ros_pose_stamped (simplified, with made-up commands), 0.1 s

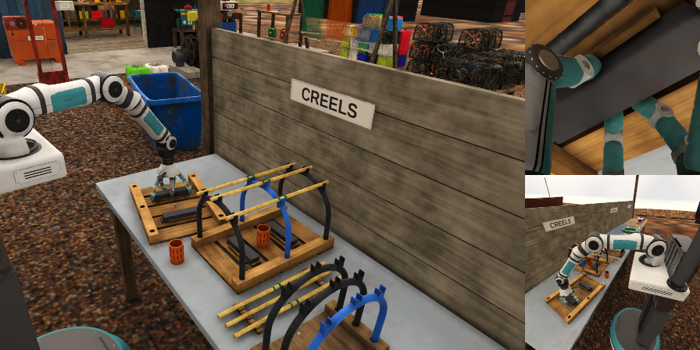R 669 176 41, 0 0 -100, 30 95 0, 35, tips 0 -29 147, 89 -29 145, 14 20 146, -13 20 146, -89 -29 145. Base. Camera -151 -1296 967, 62 64 -45, 73 -68 3
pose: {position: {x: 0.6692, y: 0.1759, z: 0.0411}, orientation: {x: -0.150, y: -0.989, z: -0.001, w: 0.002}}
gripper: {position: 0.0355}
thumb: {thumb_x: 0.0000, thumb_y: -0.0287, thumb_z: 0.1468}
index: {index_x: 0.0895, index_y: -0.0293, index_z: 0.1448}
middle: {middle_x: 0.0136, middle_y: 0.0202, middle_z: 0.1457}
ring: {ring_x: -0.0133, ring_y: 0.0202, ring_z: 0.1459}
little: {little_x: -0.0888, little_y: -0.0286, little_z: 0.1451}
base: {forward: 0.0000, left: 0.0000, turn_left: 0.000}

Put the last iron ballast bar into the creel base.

pose: {position: {x: 0.6686, y: 0.1762, z: 0.0393}, orientation: {x: -0.150, y: -0.989, z: 0.000, w: 0.001}}
gripper: {position: 0.0205}
thumb: {thumb_x: 0.0000, thumb_y: 0.0095, thumb_z: 0.1207}
index: {index_x: 0.0894, index_y: -0.0284, index_z: 0.1455}
middle: {middle_x: 0.0174, middle_y: -0.0097, middle_z: 0.1307}
ring: {ring_x: -0.0153, ring_y: -0.0108, ring_z: 0.1299}
little: {little_x: -0.0890, little_y: -0.0294, little_z: 0.1454}
base: {forward: 0.0001, left: 0.0000, turn_left: 0.000}
